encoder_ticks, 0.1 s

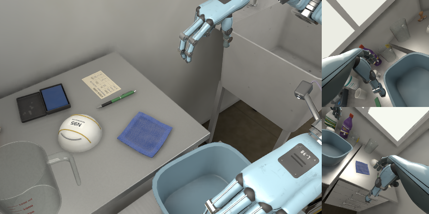R joints -32 64 67 124 87 -76 5, 337 -465 1093, 0 0 -100, 100 0 0, 108, tips 16 25 127, 26 153 127, 7 154 127, -10 63 72, -21 60 64. L joints 58 -14 -17 107 -21 -115 24, 537 -77 1082, 0 0 -100, -100 0 0, 108, tips 16 -23 126, 25 -155 127, 7 -155 127, -11 -156 122, -28 -156 103. Torso joints 392. Camera 750 36 1522, -34 -61 -72, -88 47 1
1685,2781,2807,3463,3034,1183,2106,108,16,25,127,26,153,127,7,154,127,-10,63,72,-21,60,64,2708,1887,1856,3261,1809,739,2326,108,16,-23,126,25,-155,127,7,-155,127,-11,-156,122,-28,-156,103,392

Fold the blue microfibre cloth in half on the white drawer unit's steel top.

1701,2798,2767,3450,3027,1205,2100,103,16,30,127,26,149,127,7,149,127,-10,63,71,-20,60,63,2708,1887,1856,3260,1809,739,2326,108,16,-23,126,25,-155,127,7,-155,127,-11,-156,122,-28,-156,103,392
